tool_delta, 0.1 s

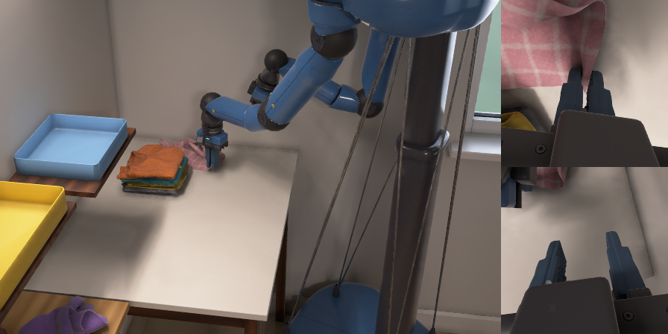R 13 1045 2090, -32 93 19, 31 -9 95, 44. L -123 1205 2042, -2 100 1, 83 2 -55, 9. Base. Camera 1232, 0 51 86, 100 0 0

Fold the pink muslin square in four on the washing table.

R500500500 L500524498501499499496 B500500500
